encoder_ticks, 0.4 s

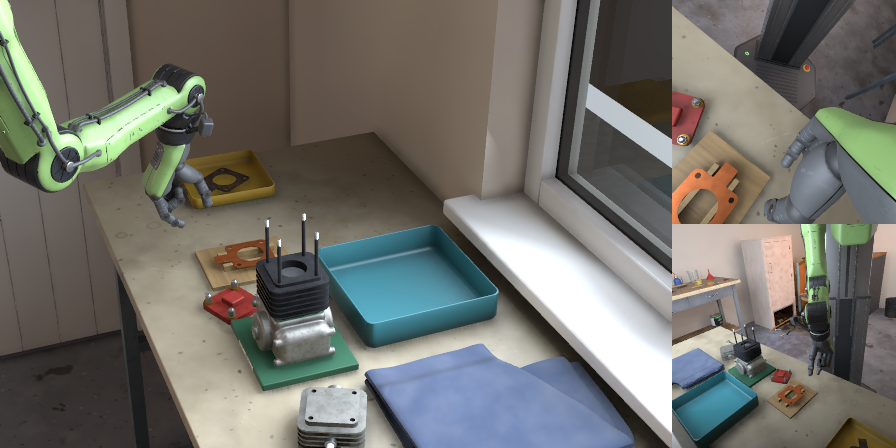R joints 16 -5 79 -100 -150, 480 -147 96, 45 -22 -87, -75 42 -50, 25, tips 15 19 125, 15 74 126, 7 44 74, -10 40 66. Torso joints 856. Base. Camera -688 -1272 1039, 70 50 -52, 58 -81 1
2233,1994,2941,908,342,25,15,19,125,15,74,126,7,44,74,-10,40,66,856,0,0,2048

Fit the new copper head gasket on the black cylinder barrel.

2233,1994,2942,907,342,25,15,19,125,15,75,125,7,44,74,-10,41,66,856,9,0,1978
